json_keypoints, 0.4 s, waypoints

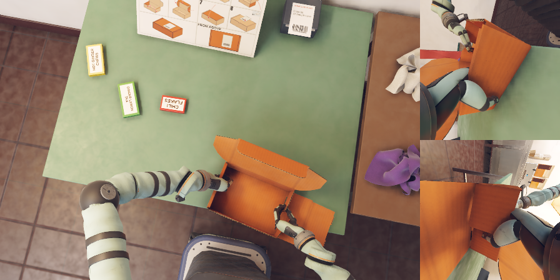R 380 -124 821, 79 1 -62, -1 100 -1, 0, tips 15 37 102, 14 46 104, 4 46 103. L 441 97 800, 42 -7 -90, 17 99 0, 5, tips 12 -30 103, 16 -47 104, 4 -48 104. Base. Camera 314 107 2160, 18 4 -98, 19 -98 0
{"right": {"points": [285.1, -124.3, 894.5, 379.8, -133.6, 820.7, 379.5, -113.6, 820.5], "thumb": [15.4, 37.4, 101.7], "index": [14.0, 46.4, 103.7], "middle": [3.9, 45.9, 102.8]}, "left": {"points": [389.9, 105.2, 908.2, 442.8, 109.4, 799.8, 438.6, 84.8, 799.7], "thumb": [11.7, -29.6, 102.7], "index": [15.7, -46.7, 103.8], "middle": [4.5, -47.7, 103.7]}, "base": [0.0, 0.0, 0.000]}

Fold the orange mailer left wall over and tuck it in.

{"right": {"points": [287.8, -124.2, 896.0, 380.7, -133.5, 820.0, 380.4, -113.5, 819.8], "thumb": [17.1, 49.1, 95.6], "index": [16.0, 37.1, 99.8], "middle": [3.9, 42.3, 101.2]}, "left": {"points": [403.3, 104.0, 944.7, 439.3, 113.7, 829.5, 433.2, 81.6, 829.5], "thumb": [11.8, -24.8, 102.9], "index": [16.5, -51.8, 104.2], "middle": [5.2, -52.5, 104.1]}, "base": [0.1, 0.0, 0.000]}
